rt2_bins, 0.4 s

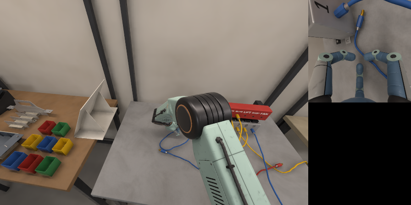R 597 142 890, 43 -45 -78, -54 56 -63, 23, tips 0 -20 133, 17 10 133, -17 10 133. Base. Camera 53 222 1565, 75 11 -66, 14 -99 0

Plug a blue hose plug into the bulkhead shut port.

0 130 126 107 128 128 128 213 128 128 128 128 128 128 128 128 128 128 128 128
